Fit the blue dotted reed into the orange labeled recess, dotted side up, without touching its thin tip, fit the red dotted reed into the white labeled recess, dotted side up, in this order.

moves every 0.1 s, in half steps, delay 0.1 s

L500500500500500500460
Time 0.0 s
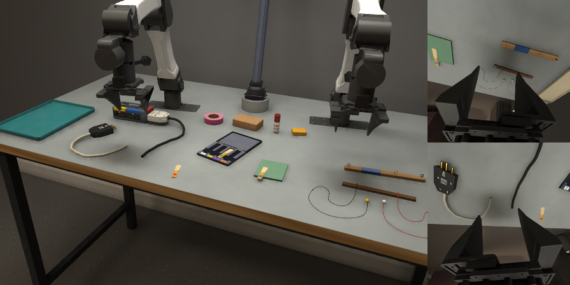C527 R445608509500600500597500475075 L590608474500600500597500477075

L488504499500500500460
L470508496500500500460
L438516490498502500476
L405526484496504502500
L381534481492506502500
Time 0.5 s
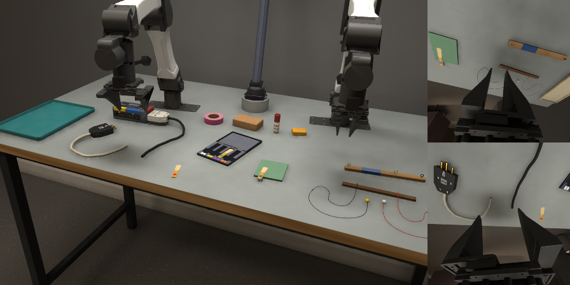C527 R445608509500600500597500474075 L582610473500600500597500476027

L371538480490506501500
L367542480490508501500
L365546482490510503500
L369550482488510503500
L379556483488510503500
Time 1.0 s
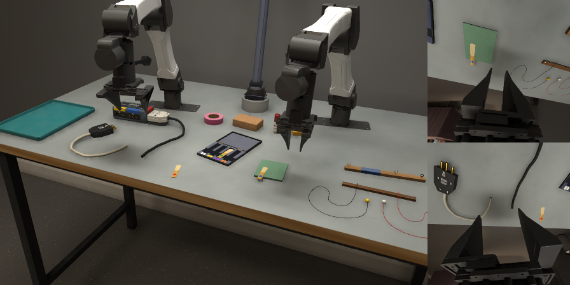C527 R445608509500600500598500478075 L552619468497600492595500469027

L403554484490508501500
L435548488492506502500
L464534492
hold
hold
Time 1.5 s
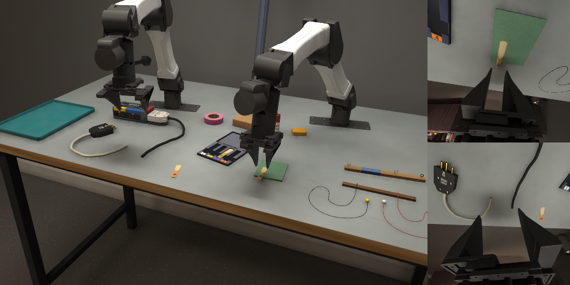C527 R445608509500600500596500474075 L535629465495599486593499464027

hold
L498508498
L498514496
L500524496
L500530498
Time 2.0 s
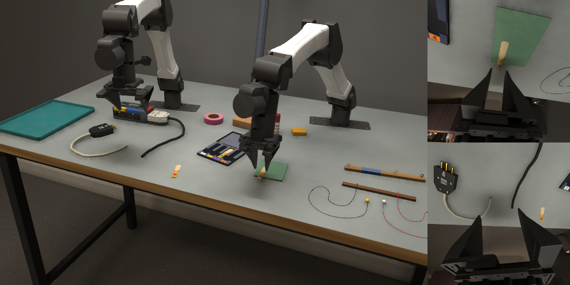C527 R445608509500600500597500475075 L535631465495599486593500464027

L502530498
L500524498
hold
hold
L502504498500500498482
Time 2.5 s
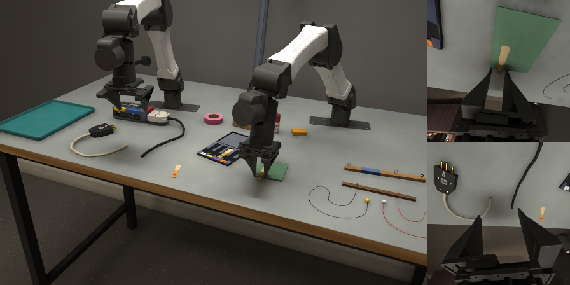C527 R445608509500600500597500474075 L534635465495599486593500464027

hold
hold
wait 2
L500506500500498500497
hold
hold
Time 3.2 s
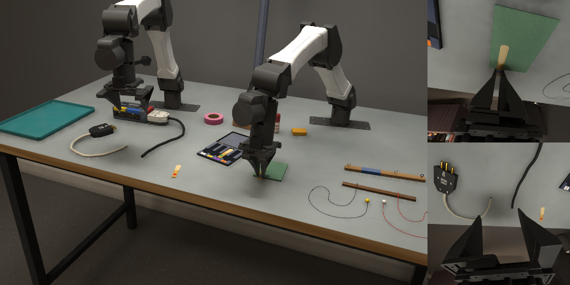C527 R445608509500600500597500474075 L535635465495599486593499464010

L498492504
L494476508500502500500
L480460525500506500500
L461450546500512500500
L442458569500520500500
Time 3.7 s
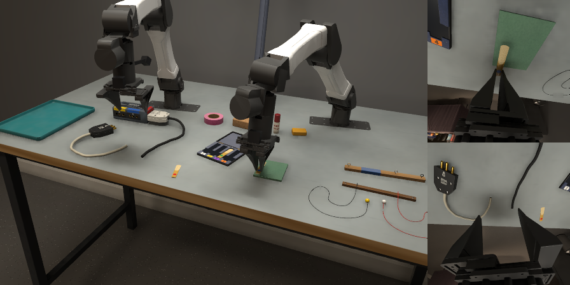C527 R445608509500600500596500474075 L532630468495599486592499462010

L433474580500526500500
L431496582498528500500
L437512574498526500500
L457524555500518500500
L476528533500510498500
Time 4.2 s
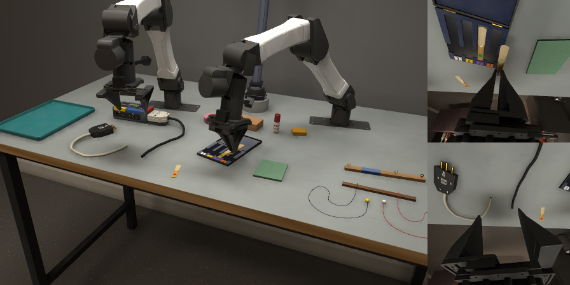C527 R445608509500600500597500477075 L517628485492599487583499444010

L493522514
L498510506
hold
L502504498500500500500
hold
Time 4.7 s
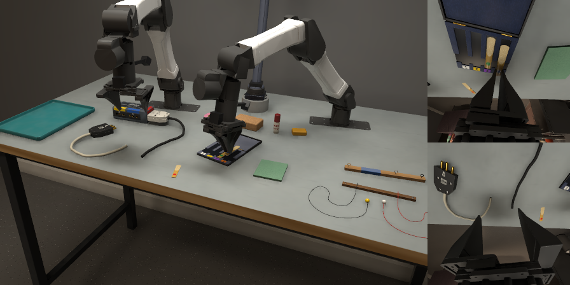C527 R445608509500600500597500475075 L515631488492599487581499442010

L500502500
hold
L500504498500502500500
L500508498500504500500
L500512500
L500514500500504500500
hold
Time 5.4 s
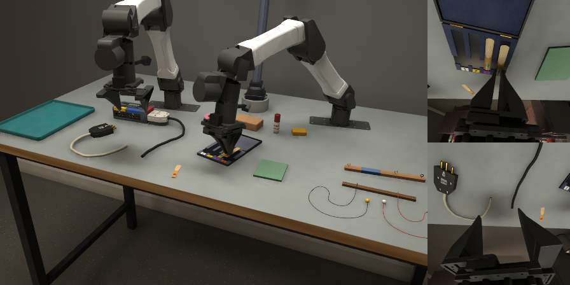C527 R445608509500600500593500464075 L515632488492599487580499440010

L498506500
hold
hold
L498504500
L498508502
